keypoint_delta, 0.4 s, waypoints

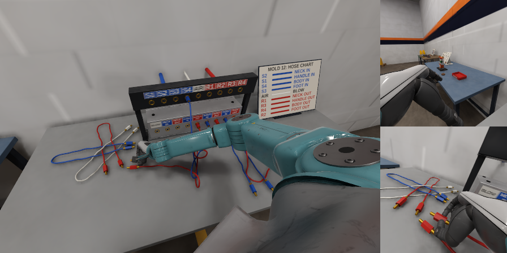R -232 593 434, -46 88 -9, -34 -8 94, 4, tips 19 33 107, 18 60 110, 6 44 63. L -588 384 -141, -30 70 65, 95 25 16, 72, tips 15 12 123, 16 -106 124, 6 -44 74. Base. Head -42 42. Camera 1449, 0 67 74, 100 0 0

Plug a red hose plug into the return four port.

R510413504498499503501500494t501518490i505481487m500500498 L500500500t500500500i500500500m500500500 B500501500 E500500
